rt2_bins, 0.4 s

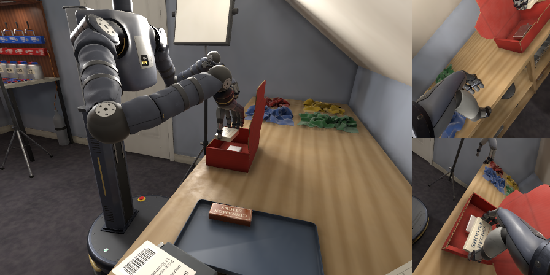R 459 -141 885, 0 0 -100, 28 96 0, 85, tips 16 -3 124, 21 97 125, 4 98 125, -13 98 121, -28 95 107. L 419 300 899, 0 1 -100, -86 50 0, 48, tips 16 -15 124, 22 -78 125, 4 -78 126, -12 -78 122, -27 -80 109. Base. Camera 528 -899 1177, -17 91 -39, 98 18 0

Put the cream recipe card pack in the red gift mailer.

0 143 171 95 127 129 146 67 128 128 128 128 128 128 128 128 128 128 128 128 128 128 128 128 128 128 128 128 128 128 128 128 128 128 128 128 128 128 128 128 128 128 128 128 128 128 128 128
